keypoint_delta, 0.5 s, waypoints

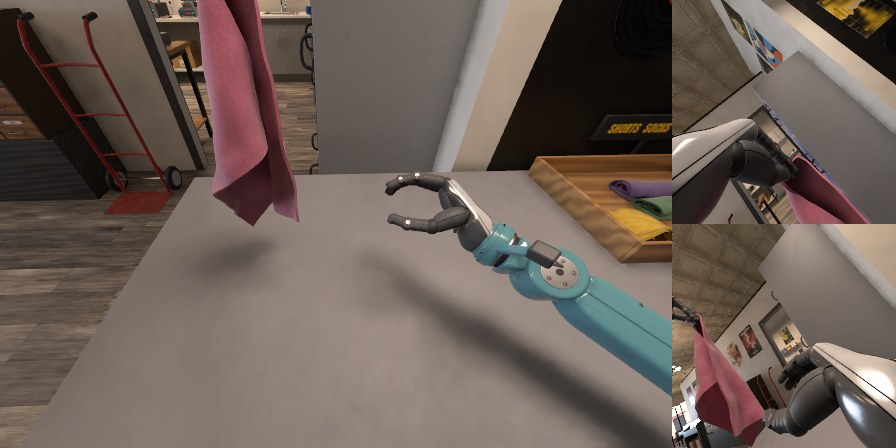R 92 252 319, -99 6 8, 5 -36 93, 40, tips 15 20 124, 21 74 125, 5 75 125. L -117 -35 358, 12 71 69, -11 71 -70, 0, tips 11 -47 124, 21 -44 123, 1 -52 126. Base. Head 0 43. Camera 1285, 0 68 73, 100 0 0

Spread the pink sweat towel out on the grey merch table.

R482554504496437503510452516t500500500i500500500m500499500 L514491509477499503474499503t507471485i498516491m504513493 B500500500
